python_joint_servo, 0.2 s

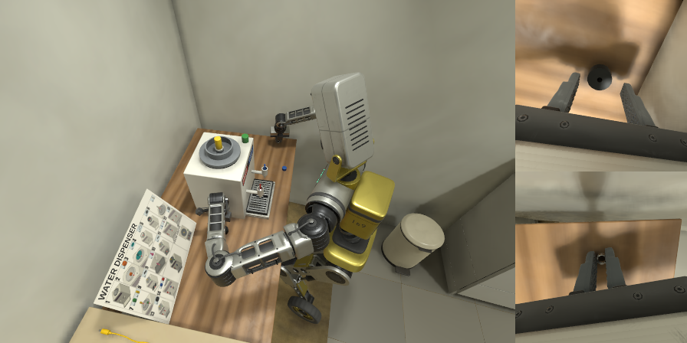R joints 80 60 -103 83 -111 67 -91, 495 -435 21, 15 -25 -96, -85 -52 1, 14. L joints 73 51 -89 103 -103 81 -107, 433 228 46, 0 0 -100, 34 -94 0, 60. Torso joints 349. Base. Camera 7 610 1066, 34 -55 -76, -86 -51 -1
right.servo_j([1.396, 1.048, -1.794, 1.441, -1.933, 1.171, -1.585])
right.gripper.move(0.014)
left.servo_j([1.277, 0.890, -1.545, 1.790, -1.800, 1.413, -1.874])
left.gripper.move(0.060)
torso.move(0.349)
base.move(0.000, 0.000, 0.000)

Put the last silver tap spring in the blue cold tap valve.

right.servo_j([1.412, 1.058, -1.791, 1.460, -1.931, 1.191, -1.584])
right.gripper.move(0.000)
left.servo_j([1.277, 0.891, -1.545, 1.791, -1.800, 1.413, -1.874])
